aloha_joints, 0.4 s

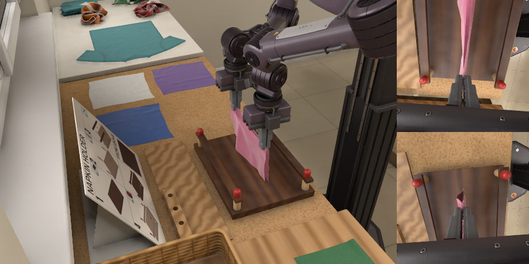R joints 2 11 -45 107 45 -104 93, 365 -57 178, 0 0 -100, -100 2 0, 2. L joints 80 39 -113 110 -64 -17 66, 372 149 177, 0 -1 -100, -100 3 0, 2. Torso joints 915. Base. Camera 777 879 814, -24 -78 -58, -94 33 -5
[1.393, 0.684, -1.979, 1.914, -1.109, -0.301, 1.159, 0.02, 0.034, 0.201, -0.790, 1.867, 0.782, -1.813, 1.617, 0.02, 0.915, 0.000, 0.000, 0.000]

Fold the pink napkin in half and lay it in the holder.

[1.392, 0.683, -1.981, 1.910, -1.110, -0.303, 1.158, 0.00, 0.037, 0.202, -0.793, 1.863, 0.781, -1.813, 1.621, 0.00, 0.915, 0.000, 0.007, 0.000]
